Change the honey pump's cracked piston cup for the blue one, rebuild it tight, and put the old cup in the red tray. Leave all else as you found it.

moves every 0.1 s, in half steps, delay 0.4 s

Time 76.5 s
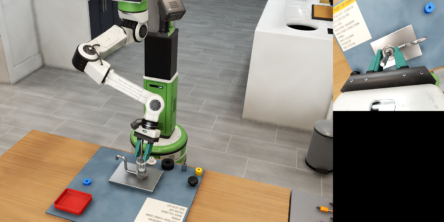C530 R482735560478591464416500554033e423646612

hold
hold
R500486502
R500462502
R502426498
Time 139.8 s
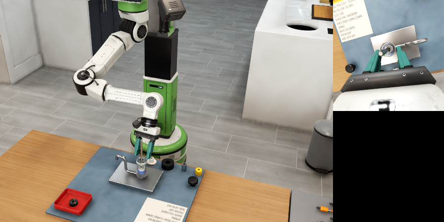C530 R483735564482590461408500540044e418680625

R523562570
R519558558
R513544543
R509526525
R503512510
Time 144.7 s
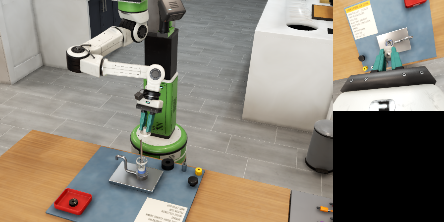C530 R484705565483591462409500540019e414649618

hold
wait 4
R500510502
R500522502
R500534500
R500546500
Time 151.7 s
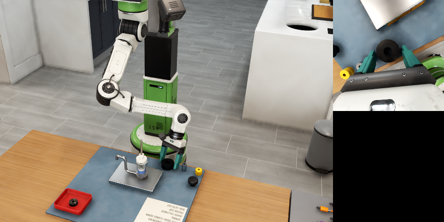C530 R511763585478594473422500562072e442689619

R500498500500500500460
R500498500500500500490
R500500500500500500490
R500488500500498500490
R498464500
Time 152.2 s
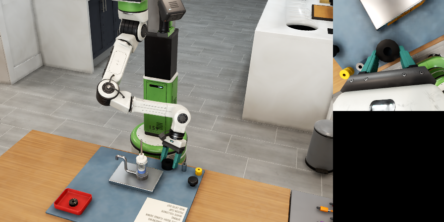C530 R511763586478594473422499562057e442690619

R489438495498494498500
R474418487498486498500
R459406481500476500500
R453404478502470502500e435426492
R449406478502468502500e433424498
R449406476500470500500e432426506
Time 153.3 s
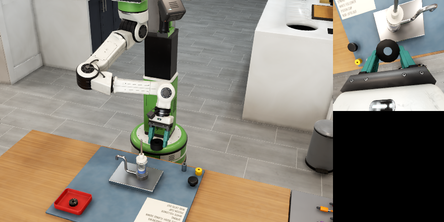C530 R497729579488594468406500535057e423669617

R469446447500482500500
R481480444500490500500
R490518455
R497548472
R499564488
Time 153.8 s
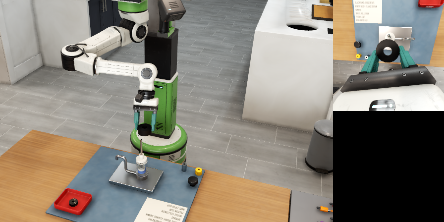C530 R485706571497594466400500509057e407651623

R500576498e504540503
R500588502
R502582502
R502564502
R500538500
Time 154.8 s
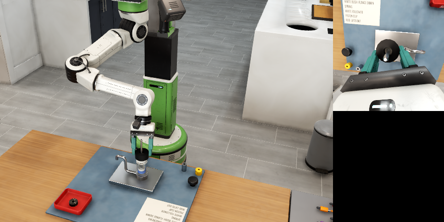C530 R483732562498594466400500507057e410664624

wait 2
R498500500
R496504500
R496508500
R500508502
R500508502500498502500
R500510500
R500510500500500500500
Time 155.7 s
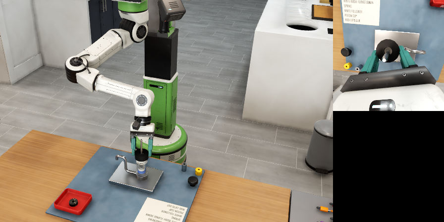C530 R482733562498594466400500507057e410665625

R500510500
R500506500
R500498500
hold
hold
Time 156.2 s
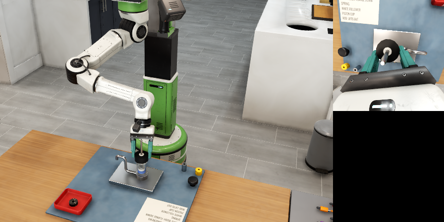C530 R482735562498594466400500506057e410667625

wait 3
R498500500
hold
R498502502
R498502500
hold
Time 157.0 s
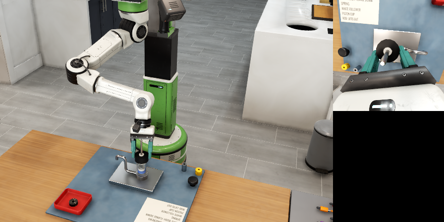C530 R482735562498594466400500506057e410666625

R500502498
R502502498
hold
R504502500
R504502502
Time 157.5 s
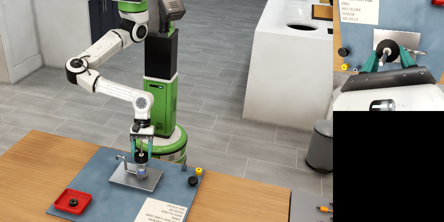C530 R482735562498594466400500506057e410666625

hold
R500502504
R497500504
R496500502
R496502500
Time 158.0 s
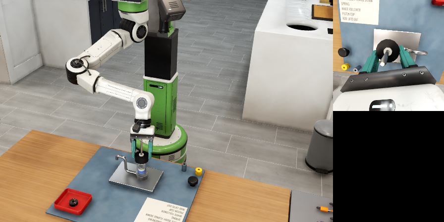C530 R483736562498594466400500506057e411667625

R498502500
R498502500
hold
R498502500
hold
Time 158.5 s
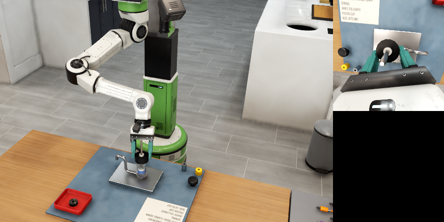C530 R483736562498594466400500506057e410667625

hold
R500500500500518500500
R502500500500538500500
R504500500500562500500
R504500498500582500500
R504500498500600500500
R503500496500610500500e571534473
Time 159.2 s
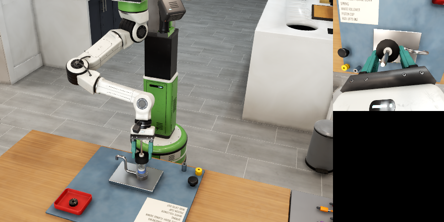C530 R483736562496594466401500510057e411667624

R502500496500612500500e569510467
R502500496500612500500e557466459
R500500496500614500500e549444458
R498500496500614500500e542450467
R498500496500614500500
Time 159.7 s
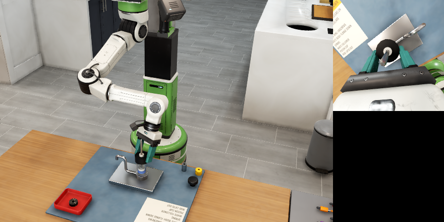C530 R484736562474594478436500577057e426676619

R498500496500614500500
R496500498500614500500
R496500498500614500500
R494500501500614500500e491520509
R494500501500614500500
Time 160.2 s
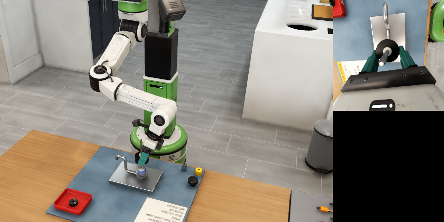C530 R484736560468594511533500594057e439668610

R494500503500614500500
R495500505500614500500e452532532
R495500505500614500500
R497500506500612500500
R497500506500612500500e445552557
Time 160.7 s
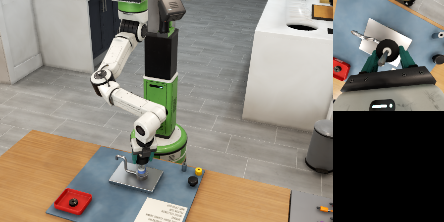C530 R483736560494594533598500519057e439674612

R499500506500614500500
R499500508500614500500
R501500508500612500500e478566569
R503500506500602500500e491560561
R503500506500590500500
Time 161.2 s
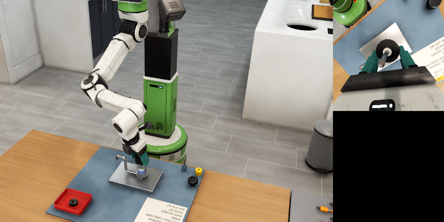C530 R481736560528594519558500418057e424688626

R502500504500568498500
R502498504500546498500
R502498502500522500500e503512510
hold
R502498502500500498500
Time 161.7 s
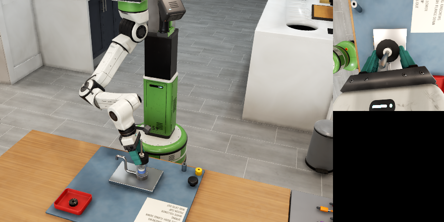C530 R481737561532594490470500405057e422703641

hold
hold
R502498502500500500515
hold
hold
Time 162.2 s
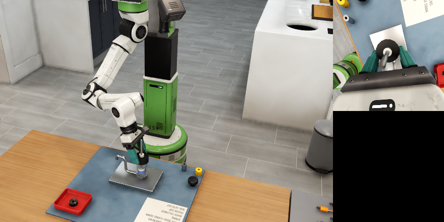C530 R481737562530594485456500410057e423705642

hold
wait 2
R500500498500490500500
R498500498500476500500
R498500498500454500500
R500498498500432500500e485454463
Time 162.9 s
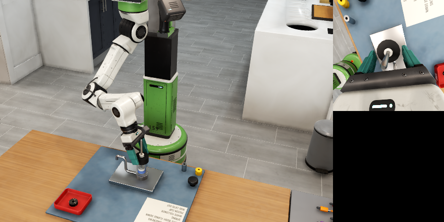C530 R482737562530594485456500410072e423705642

R500498496500412500500
R500498496500398500500
R502498496500392498500
R503498496500390498500e532434434
R504498498500390500500
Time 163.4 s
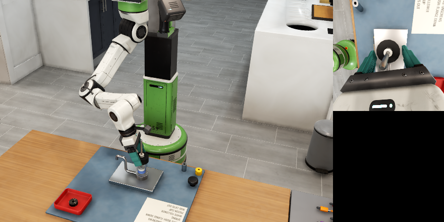C530 R481737561534594498495500400072e421700638

R504498498500388500500
R504500500500388500500e552452451
R504500500498388500500e545440452
R504498500498390500500
R504498500500390500500e535454472
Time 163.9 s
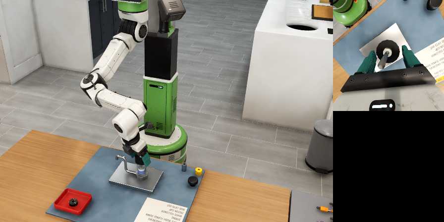C530 R482737560520594528580500440072e427683621

R504500502500390500500e521452477
R504498502500390500500
R502500504500390500500e499478494
R504500503500388500500
R501498506500388500500e474478503
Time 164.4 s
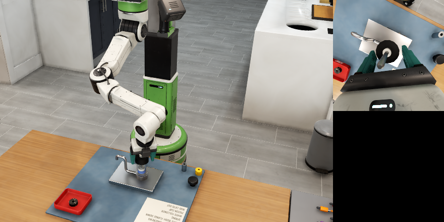C530 R483737560487594532593500537072e439670611

R501498506500390500500
R498500504500390500500
R500500504500390500500e451474514
R498500504500390500500e446480519
R497498504500390500500
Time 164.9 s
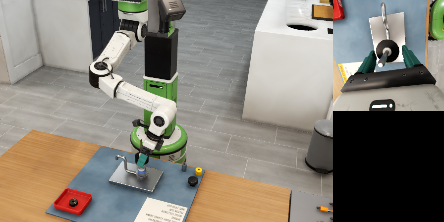C530 R484736561466594506518500598072e438663609

R497500504502390500500
R496498502500390500500
R496500502500390500500e439458532
R494500503500390500500
R496498500500396500500
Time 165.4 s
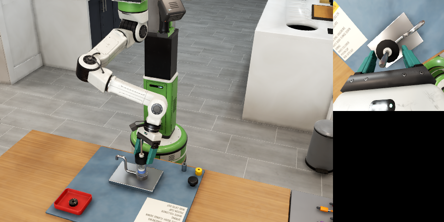C530 R483737562477594475426500567072e425658613

R496498498500406500500
R498498498500424500500
R498498498500446498500
R498498500500468498500
R498500500
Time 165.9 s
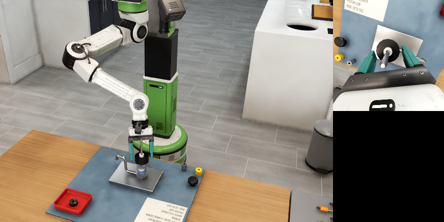C530 R482737562510594468405499469072e409645621

hold
hold
hold
R500498500500500500460
R500498500500500500460
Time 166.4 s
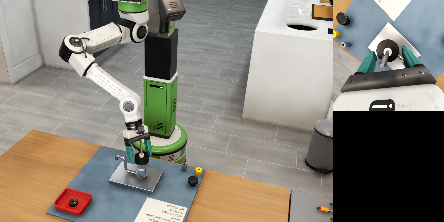C530 R482737562519594471417500445072e408641622

R500498500500500500460
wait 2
R500500500500500500460
R500500500500500500460
R500500500500500502490
R502500502500508502490
R502500502500524500490
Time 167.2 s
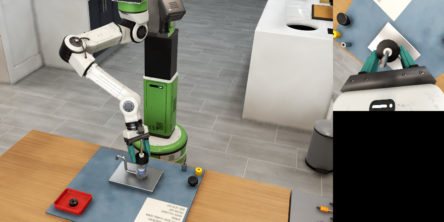C530 R482736562519594471417500445058e408641622

R504500502500548500500
R504500502500572500500e517532488
R506500501500592500500
R506500501502604500500
R506500499502612500500
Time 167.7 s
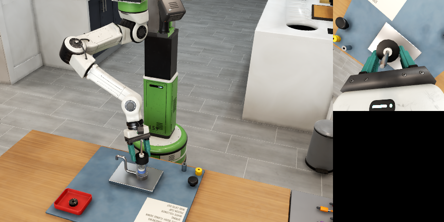C530 R482736562515594469411500455057e408642622

R506500499500614500500
R506500497500614500500e563536470
R504500498500614500500
R503500496500614500500
R502500496500614500500e558530481
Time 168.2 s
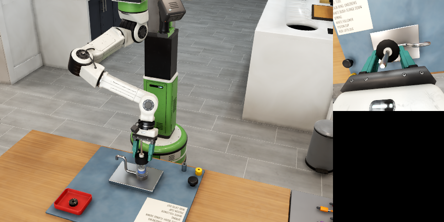C530 R483737562486594469409500541057e417653617

R502500496500614500500
R500500496500614500500
R498500496500614500500e535524494
R498500498500612500500
R496500498500612500500e509494495
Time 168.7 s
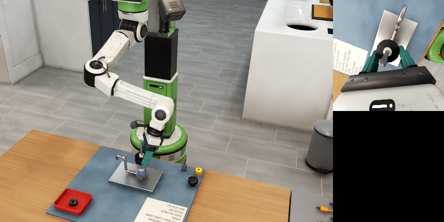C530 R484737561466594500500500600057e435664610

R496500498500612500500
R496500500500614500500e483504506
R496500500500614500500
R496500502500614500500e454518522
R497500504500612500500
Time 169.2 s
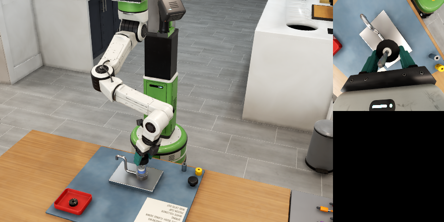C530 R483737560480594527580500560057e440667609

R497500504500612500500e434528540
R497502506500612500500
R499502506500614500500
R499500506500614500500
R501500506500608500500
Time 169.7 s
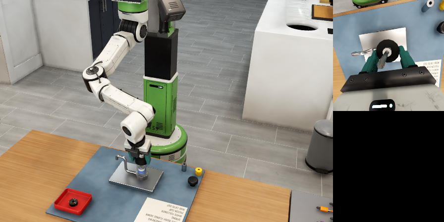C530 R482737560516594529588500452057e428672616

R501500506500596500500
R503500506500578498500
R502500504500556498500
R502500504500532498500
R502500502500514500500
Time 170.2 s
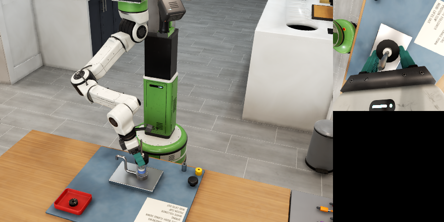C530 R481737561533594503508500400057e414685631

hold
hold
R502500502500498500515
hold
hold
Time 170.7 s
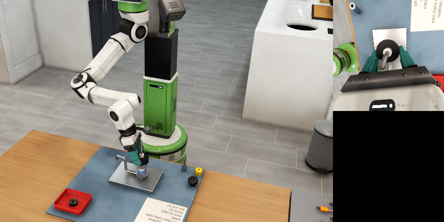C530 R481737561533594493480500402057e413690635

hold
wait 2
R500498500500498500500
R500498498500484500500
R500498498500466500500e500476482
R500500498500442500500
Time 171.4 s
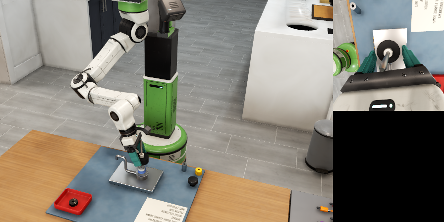C530 R482737562533594494480500402072e413690636

R500500498500422500500
R502498496500406500500e534452446
R502498496500394500500
R504500498500388500500
R504500498500388500500e564458446
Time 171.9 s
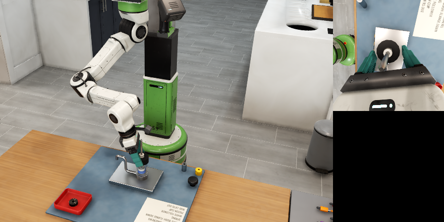C530 R482737561534594502504500400072e414686632

R504498498500390500500
R504498498500390500500
R504500502500388500500e555474469
R504498502500388500500
R504498502500390500500e532478482
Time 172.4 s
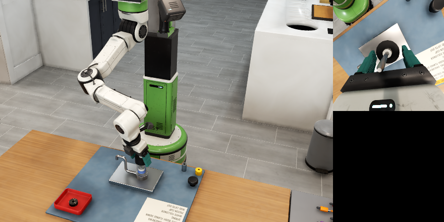C530 R482737560518594528583500445072e427674617

R504500502500390500500
R502500504500390500500e503482494
R504500503500388500500
R502498504500388500500e478480503
R501498506500390500500
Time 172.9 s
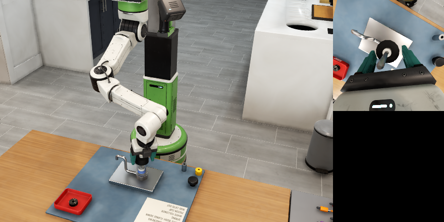C530 R483737560483594529587500550072e441667609

R499500506500390500500e459476509
R501500506500390500500
R498498504500390500500e449468514
R498500504502390500500
R497500504502390500500
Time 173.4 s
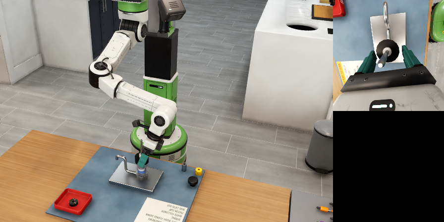C530 R484737561466594501503500600072e435661610

R496500502500390500500e439464528
R494498501500390500500
R494500503500390500500
R496500500502390498500
R496500500502392498500e468442520
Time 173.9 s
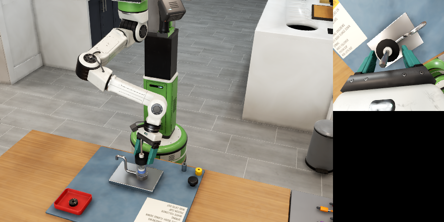C530 R484737562478594474423500564072e423655613

R496498498500400500500
R496498498498414500500
R498498498500436498500
R500498498500458498500
R500498498500478500500
